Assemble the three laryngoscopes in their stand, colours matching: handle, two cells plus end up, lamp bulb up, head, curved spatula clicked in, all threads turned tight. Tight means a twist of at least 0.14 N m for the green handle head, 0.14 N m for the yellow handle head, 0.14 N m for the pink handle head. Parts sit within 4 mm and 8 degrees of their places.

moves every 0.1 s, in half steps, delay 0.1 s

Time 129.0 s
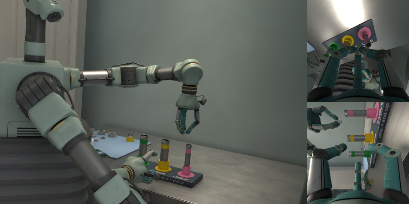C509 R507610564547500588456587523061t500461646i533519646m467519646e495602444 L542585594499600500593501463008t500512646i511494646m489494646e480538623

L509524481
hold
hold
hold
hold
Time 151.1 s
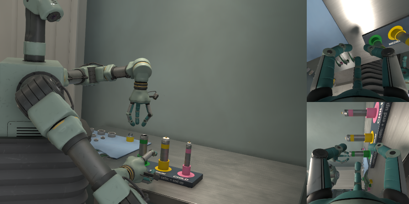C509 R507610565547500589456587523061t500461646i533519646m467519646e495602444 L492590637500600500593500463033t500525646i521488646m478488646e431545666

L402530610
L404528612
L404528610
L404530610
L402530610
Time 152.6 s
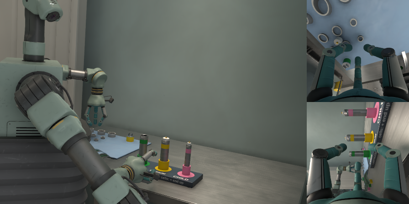C509 R507610565547500589456587523061t500461646i533519646m467519646e495602444 L436609703500600499593500463034t500525646i521488646m478488646e375543668

L435544572
L459548543
L481536519
L492520505
L496506500
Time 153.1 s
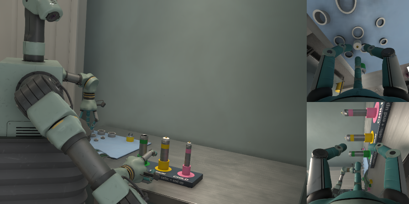C509 R507610565547500588456587523061t500461646i533519646m467519646e495602444 L425618715500600500593500463034t500525646i521488646m478488646e374544668

hold
hold
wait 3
L500496496
L502496494
hold
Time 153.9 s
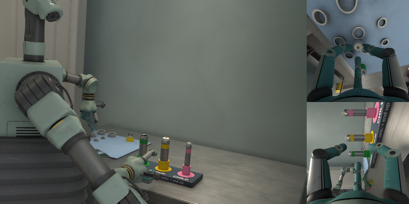C509 R507610565547500588456587523061t500461646i533519646m467519646e495602444 L425619715500600500593500463034t500525646i521488646m478488646e374544668

hold
hold
L498496498
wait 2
L498506498
L498518500
L498526500
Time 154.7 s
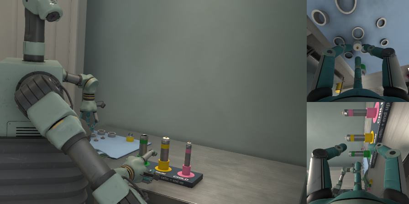C509 R507610565547500589456587523061t500461646i533519646m467519646e495602444 L425619715500600500593500463034t500525646i521488646m478488646e374544668

L498526500
L498522498
L498518498t500496500i497502500m503501500
L498512498t500495500i496502500m503502500
L498508498t500495500m503502500
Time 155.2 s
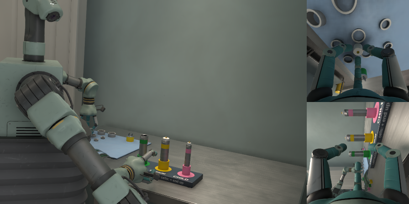C509 R507610565547500588456587523061t500461646i533519646m467519646e495602444 L425625715500600500593500463031t500523647i520489646m479488646e376545669

Lt500495500i496502500m503502500
Lt500495500i496502500m503502500
Lt500499500i496502500m504502500
Lt500497498i497502498m503502498
Lt500492496i491506495m509505495
Lt500487494i485509491m515508492
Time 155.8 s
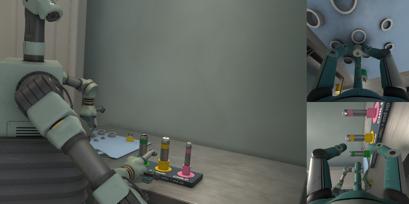C509 R507610565547500588456587523061t500461646i533519646m467519646e495602444 L425625715500600500593500463023t500519647i517490647m482490647e376545669

L500494496i484509491m515508492
L500474494
L505452488i485509492
L523436463
L545434433
